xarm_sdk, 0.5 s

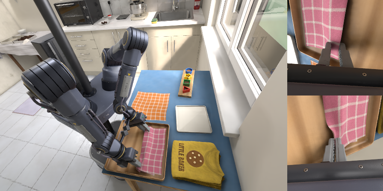R 455 -213 28, 47 15 -87, 83 26 50, 2. L 397 -27 28, 48 15 -87, -83 -26 -50, 17. Base. Camera 679 -377 716, -43 59 -68, 86 49 -12
right.set_servo_cartesian([454.6, -212.9, 27.8, 150.1, -0.2, 107.7])
right.set_gripper_position(17)
left.set_servo_cartesian([397.5, -26.9, 27.9, -150.0, 0.1, -72.8])
left.set_gripper_position(128)
base.move(0.0, 0.0, 0.0)

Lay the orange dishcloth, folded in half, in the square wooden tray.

right.set_servo_cartesian([451.2, -213.7, 34.0, 150.6, -0.2, 107.7])
right.set_gripper_position(172)
left.set_servo_cartesian([394.4, -28.7, 33.6, -150.6, 0.1, -72.8])
left.set_gripper_position(173)
base.move(-0.1, -0.1, 0.0)
